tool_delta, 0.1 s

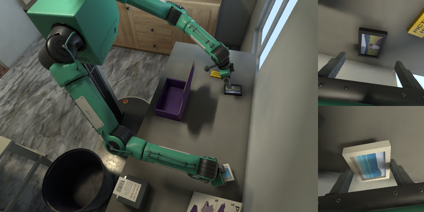R 207 935 177, 42 90 8, -19 0 98, 76. L 341 890 700, 42 90 -8, 20 -1 98, 103. Base. Camera 1812, -7 85 52, 100 9 0

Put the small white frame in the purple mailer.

R507519454501500503494 L500500499 B500500500
